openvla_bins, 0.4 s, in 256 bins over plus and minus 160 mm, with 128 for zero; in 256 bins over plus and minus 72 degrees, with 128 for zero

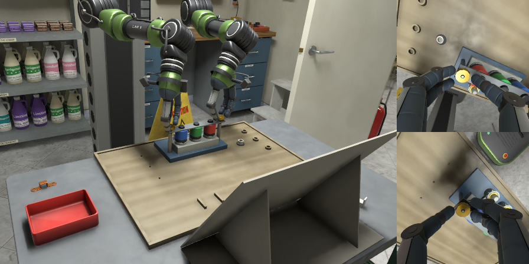R -81 -25 926, -6 86 51, 18 -49 85, 24, tips 0 -22 145, 12 20 147, -12 19 146. L 67 -58 1011, -6 89 46, -65 32 -70, 25, tips 0 22 145, 12 -20 146, -12 -21 146. Base. Camera 523, 7 -89 -45

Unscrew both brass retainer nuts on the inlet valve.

128 128 128 123 197 164 57 128 128 128 128 129 128 128 130 128 128 128 128 122 203 166 59 128 128 128 128 128 128 128 128 128 128 128 128
